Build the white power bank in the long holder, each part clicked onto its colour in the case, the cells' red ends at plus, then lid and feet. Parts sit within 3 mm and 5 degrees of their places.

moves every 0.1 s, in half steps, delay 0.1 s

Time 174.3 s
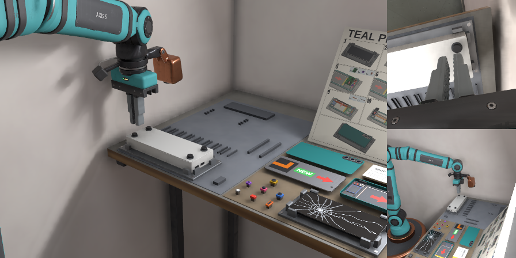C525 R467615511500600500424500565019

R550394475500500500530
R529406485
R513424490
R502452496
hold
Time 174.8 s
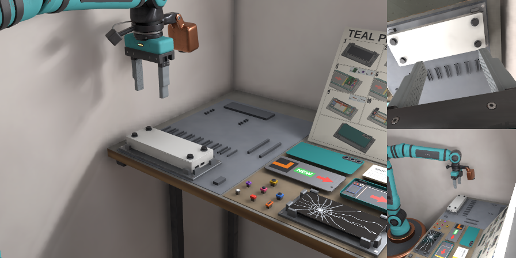C525 R476595506500600500424500566070

R499490498
hold
hold
hold
hold
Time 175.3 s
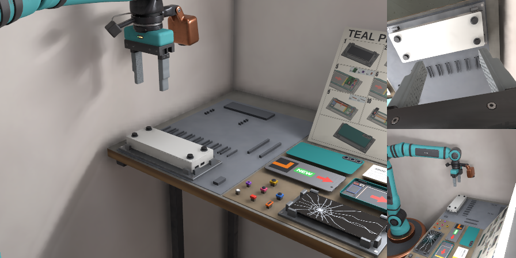C525 R476592506500600500424500565070

hold
hold
hold
hold
hold
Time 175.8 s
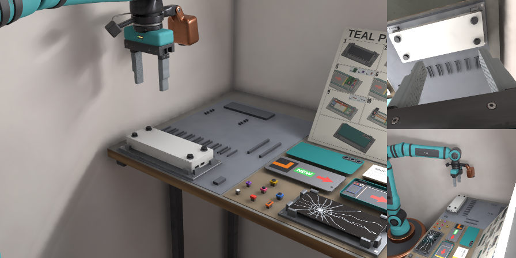C525 R476592506500600500424500565070

done
